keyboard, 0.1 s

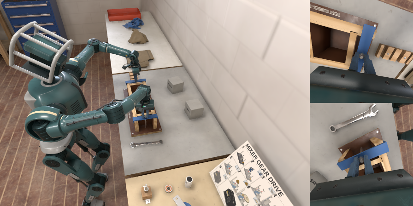R -56 925 886, 0 100 0, -100 0 -1, 16. L -144 925 1283, 0 100 1, -25 -1 97, 16. Base. Camera 1065, 0 68 74, 100 -1 0

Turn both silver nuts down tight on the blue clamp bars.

R> z11 L> z11
